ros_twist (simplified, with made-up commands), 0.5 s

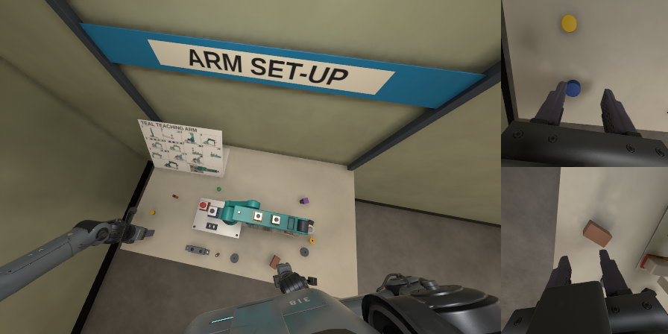R 31 -110 874, 0 0 -100, 100 0 0, 45. L 317 491 823, 2 -2 -100, -41 -91 1, 52. Base. Camera 215 -11 1704, 36 -7 -93, -19 -98 0

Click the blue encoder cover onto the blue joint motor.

right_twist: {linear: {x: 0.000, y: 0.000, z: 0.000}, angular: {x: 0.00, y: 0.00, z: 0.00}}
right_gripper: {position: 0.045}
left_twist: {linear: {x: -0.009, y: 0.041, z: -0.046}, angular: {x: 0.03, y: 0.03, z: 0.08}}
left_gripper: {position: 0.052}
cmd_vel: {linear: {x: 0.000, y: 0.000}, angular: {z: 0.000}}
